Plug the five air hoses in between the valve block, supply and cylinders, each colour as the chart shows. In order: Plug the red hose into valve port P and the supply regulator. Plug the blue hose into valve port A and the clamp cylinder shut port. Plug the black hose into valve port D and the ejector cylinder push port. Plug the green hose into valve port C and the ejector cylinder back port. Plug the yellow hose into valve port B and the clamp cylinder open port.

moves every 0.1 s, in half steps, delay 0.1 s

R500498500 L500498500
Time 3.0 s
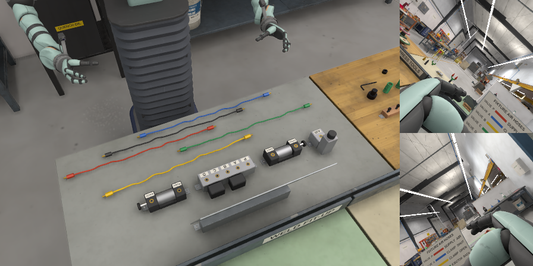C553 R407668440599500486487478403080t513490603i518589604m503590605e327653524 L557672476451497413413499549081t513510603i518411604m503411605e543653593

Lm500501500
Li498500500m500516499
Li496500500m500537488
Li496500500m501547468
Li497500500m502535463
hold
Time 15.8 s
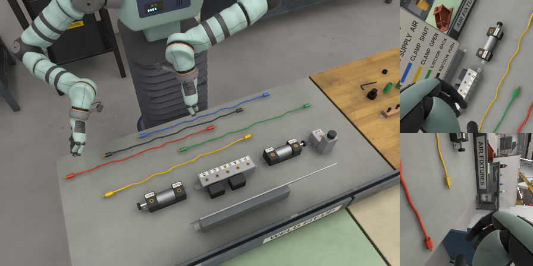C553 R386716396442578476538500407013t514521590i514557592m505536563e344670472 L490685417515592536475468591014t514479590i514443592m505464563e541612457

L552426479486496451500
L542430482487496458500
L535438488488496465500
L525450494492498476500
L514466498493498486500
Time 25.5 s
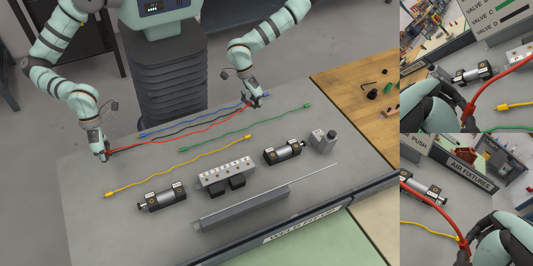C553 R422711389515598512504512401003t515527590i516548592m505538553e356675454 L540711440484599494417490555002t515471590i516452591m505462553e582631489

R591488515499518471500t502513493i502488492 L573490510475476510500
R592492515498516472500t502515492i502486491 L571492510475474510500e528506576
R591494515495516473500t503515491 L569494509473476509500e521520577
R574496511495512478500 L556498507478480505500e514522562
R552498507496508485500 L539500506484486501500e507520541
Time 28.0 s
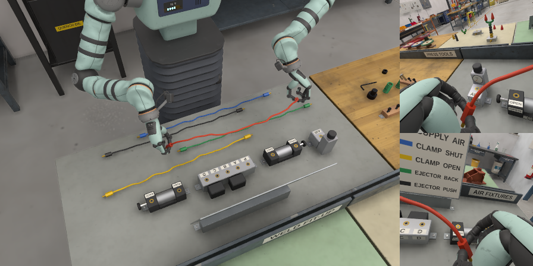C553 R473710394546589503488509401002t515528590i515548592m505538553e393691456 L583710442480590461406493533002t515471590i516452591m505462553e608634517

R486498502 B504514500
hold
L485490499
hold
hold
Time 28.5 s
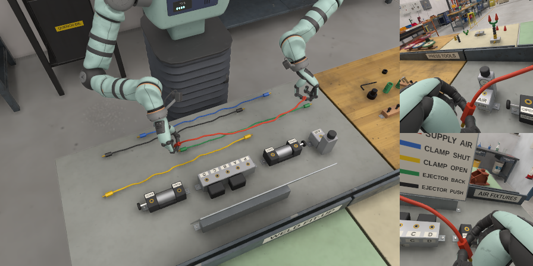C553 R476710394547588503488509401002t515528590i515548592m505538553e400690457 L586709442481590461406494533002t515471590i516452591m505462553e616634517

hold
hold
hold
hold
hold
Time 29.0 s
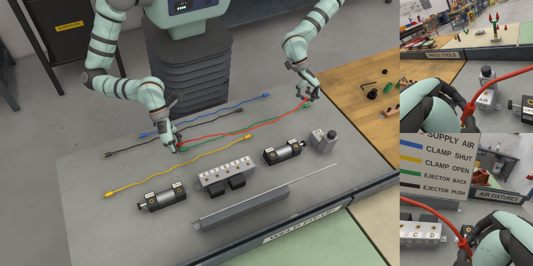C553 R478710394546589503489509401002t515528590i515548592m505538553e400691457 L588710442480590461406493533002t515471590i516452591m505462553e616634518

hold
R524498505499504493500 L515500501493494501500e502510514
R551500509495508487500 L531502499486488502500e502520528
R574504511493510481500 L539504497479484503500t501487494i503514490e499542544
R590508512492512479500 L543508494476482504500e494566555
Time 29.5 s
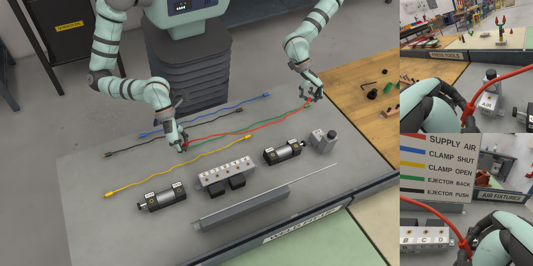C553 R485710395552585499485508401002t515528590i515548592m505538553e404693458 L592710442482587454404494528002t515471590i516452591m505462553e616637521

R594512512491514478500i502491495 L542512491475480501500e484584552
R595516510491514478500t501510496i502489494 L536516486473478500500e476592542
R594518507491514478500t502511495i503488493 L529520481474476499500e464600529
R591524504492516479500t502513494i503487492e568508506 L523524475477474498500e452608517
R588530498492516479500t502514492i503486490e557494483 L516530468477472498500e437612501
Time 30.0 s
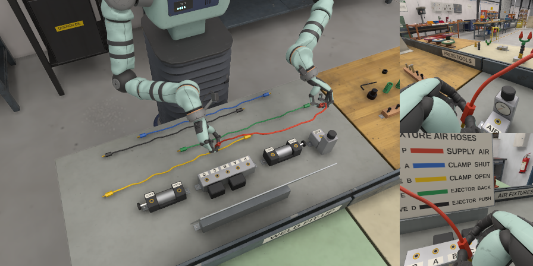C553 R512715397567573485474505404002t515528590i515548592m505538553e424700463 L602715437492573433400497509002t515472590i515452591m505462553e611658533

R575534492491516482500t502516491i504485489e553488477 L508534464479470497500e426608487
R552530489493514486500e547492489 L502532468486474498500e431588478
R530524488496512489500e537496498 L498524477490482497500e444562478
R512512493 L495512487495490497500
Rt500511495i502488493
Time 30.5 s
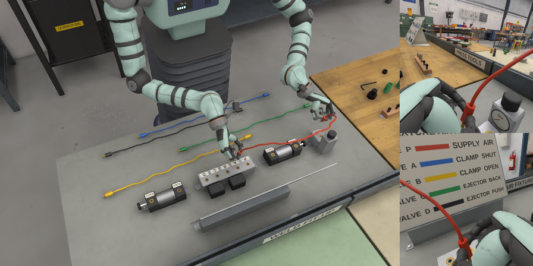C553 R529723394573562473462504408002t516528590i515548592m505538553e438698460 L605723428508564423401498488002t515472590i515452591m505462553e595682530

Rt500507497i502492495
L497496501498500499500
R497498501i500492495
hold
hold
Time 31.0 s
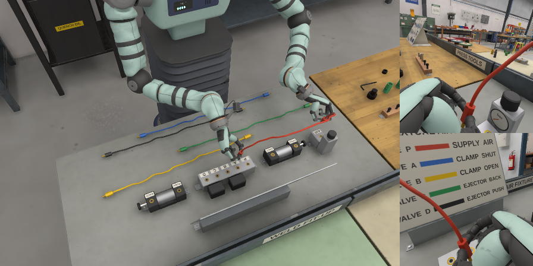C553 R529723394573562472462504408002t515528590i516548592m505538553e438698460 L605723428510563423401499487002t515472590i515452591m505462553e593684530

hold
hold
hold
hold
R509500495499500497500 L495498487498500499500e485512489
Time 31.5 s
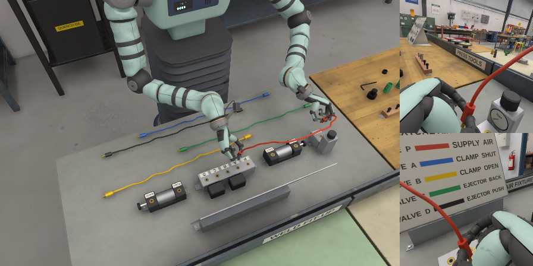C553 R529723394573562472462504408002t515528590i516548592m505538553e438698460 L605723428509563423401499487002t515472590i515452591m505462553e593684530

R521502488497500496500 L496502471495500497500e470524479
R529506485495500493500 L495508460489500495500e463528471
R534510485494500488500 L494512457487498494500e463526467
R523510489497500492500i501491495 L494510471491498496500e470518475
R509506495498500495500 L495506487495500497500e479512488
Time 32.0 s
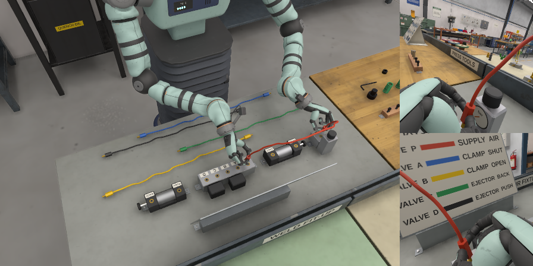C553 R536726390577557470462503408002t515528590i516548592m505538553e444696458 L604726419512557419401501486002t515472590i515452591m505462553e586689524

R500502500i501492495
L496498503498500499500
L497496501
R500496500
hold
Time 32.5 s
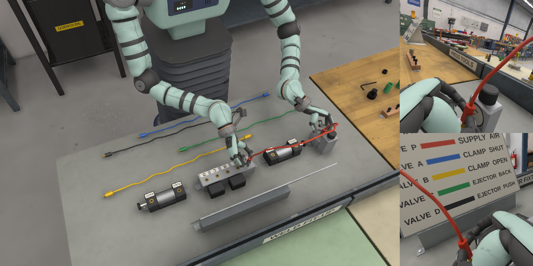C553 R537727389578555470462503408002t515528590i515548592m505538553e445696457 L604727418512555418401501486002t515472590i515452591m505462553e583691523

R497496501
hold
R497494501
Lt500487494i504515489
R497496501
hold
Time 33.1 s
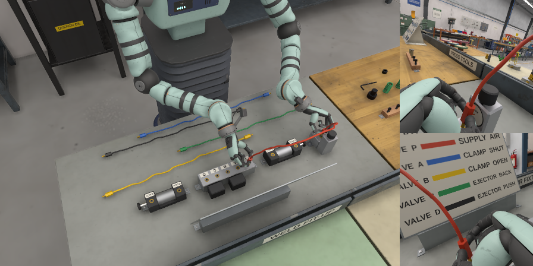C553 R537726389578555470462503408002t515528590i515548592m505538553e445696457 L604727418512555418401501486002t515472590i515452591m505462553e583691523

hold
R498500499 L499500502
R498504499 L499504502e489506499
R500506500 L498506499e483510499
R497506501 L499504502e485510499
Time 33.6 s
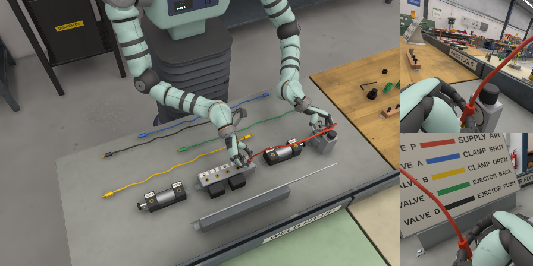C553 R537727389578555470462503408002t515528590i515548592m505538553e446696457 L604728418512555418401501486002t515472590i515452591m505462553e582692523

R496504505 L496502503e488508503
R495504506 L496502505e488508503
R495504506 L497504507e487508505
R493506505t500509496i502490494 L497504507e488508503
R495506506t500510496i503488493 Le491506500
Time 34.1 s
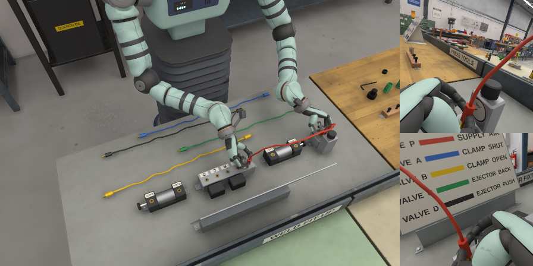C553 R536729390578555470462503408002t516528590i515548592m505538553e445696458 L604729418512555417401501486002t515472590i515452591m505462553e579694524

Rt500512495i503487492 L497504501
Rt499513494i503485491 L497504501
R499502502t500515492i504484489
Ri504483488
Rt500515492
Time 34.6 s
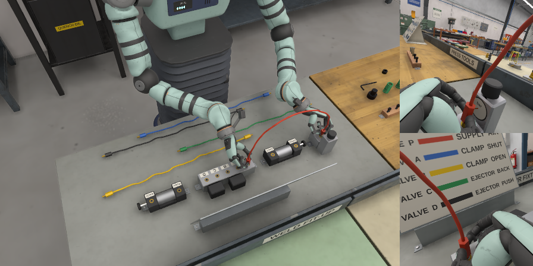C553 R536730390578555470462503408002t516528590i515549592m505538553e445696458 L604729419512555418401501486002t515472590i515452591m505462553e578695524

hold
hold
hold
hold
hold
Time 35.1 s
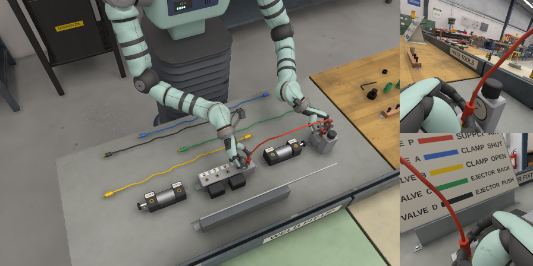C553 R536730390578555470462503408002t516528590i515549592m505538553e445696458 L604729419512555418401501486002t516472590i515452591m505462553e578695524

hold
hold
hold
Lt499488495
hold
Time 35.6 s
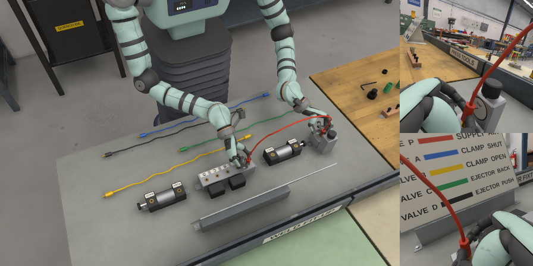C553 R536730390578555470462503408002t516528590i515549592m505538553e445696458 L604729419512555418401501486002t516472590i515452591m505462553e578695524

hold
hold
R498502504 L496506503
R500506504 L496508505e488506503
R501510503 L495510506e482510505
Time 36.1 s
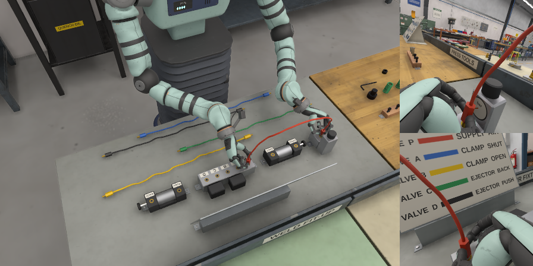C553 R536730390578555470462503408002t516528590i515549592m505538553e445696458 L604730419512555417401502486002t516472590i515452591m505462553e577695524

R501512503 L495512506e483510503
R500514504 L496514505e484508501
R500514504 Le485508499
L499510502
R498508504
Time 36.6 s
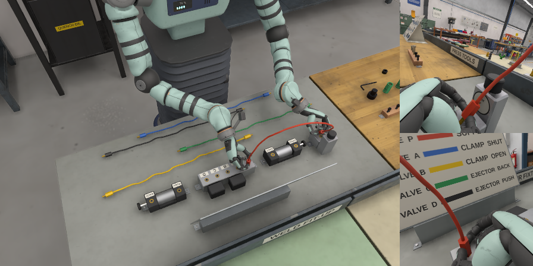C553 R536732390578555470462503407002t516529590i515549592m505538553e446696458 L603731420512555418401501486002t514472590i516453589m505462553e573697525

Rt499514493 L500500500t501486493i503512492
hold
hold
hold
Li502511494
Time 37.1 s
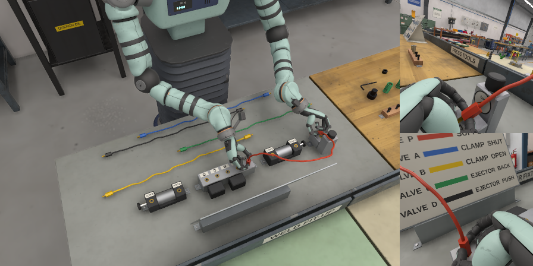C553 R536732390578555470462503407002t516529590i515549592m505538553e446696458 L603732420512555418401501486002t513473591i516454588m505462553e573697525

hold
hold
hold
hold
hold
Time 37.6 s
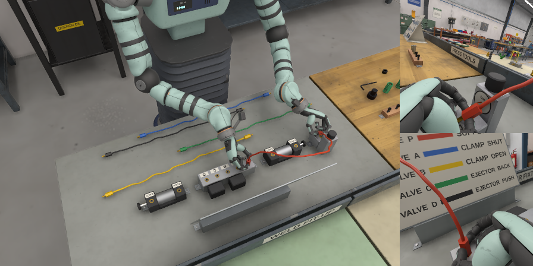C553 R536732390578555470462503407002t516529590i515549592m505538553e446696458 L603732420512555418401501486002t513473590i517454589m505462553e573697525

hold
Lt503485492
hold
hold
hold
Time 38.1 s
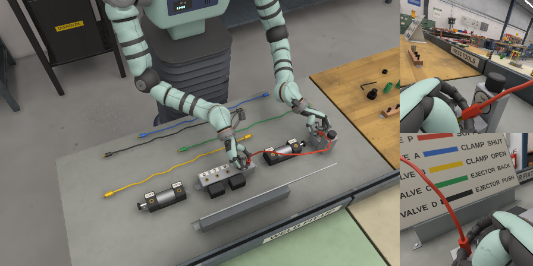C553 R536732390578555470462503407002t516529590i515549592m505538553e446696458 L603732420512555418401501486002t513472590i517454589m505462553e573697525

hold
hold
hold
hold
hold
hold
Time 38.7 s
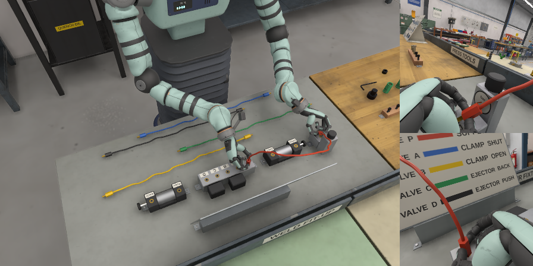C553 R536732390578555470462503407002t516529590i515549592m505538553e446696458 L603732420512555418401501486002t513472590i517454589m505462553e573697525

Lt504485492i502511495
Rt498514494i504483487
hold
hold
hold
